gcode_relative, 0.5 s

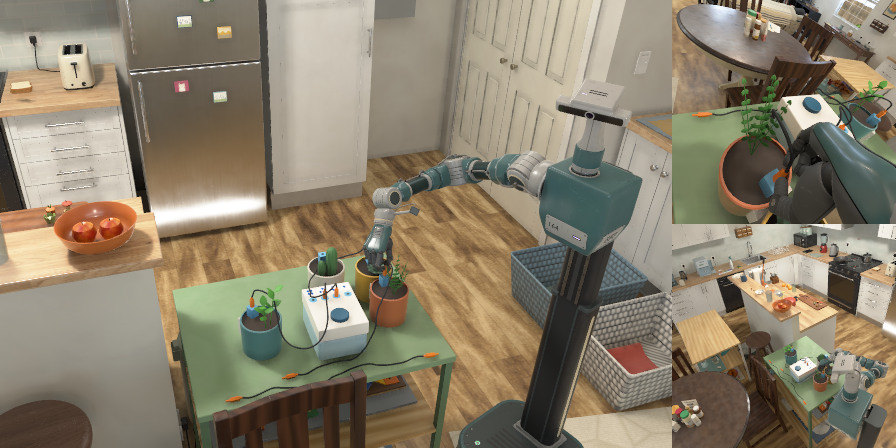R 407 -385 168, -8 21 -97, 93 37 0, 6, tips 18 31 107, 18 62 108, 7 44 74, -10 40 66, -21 39 59. Base. Camera 1555 805 1374, -52 -66 -54, -79 61 2

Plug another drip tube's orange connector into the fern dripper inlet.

G91 G1 X1.4 Y0.0 Z0.0 A0.0 B0.0 C0.0 S0.0
M100 (thumb) 0.0 1.9 0.1
M100 (index) 0.5 -5.8 -0.2
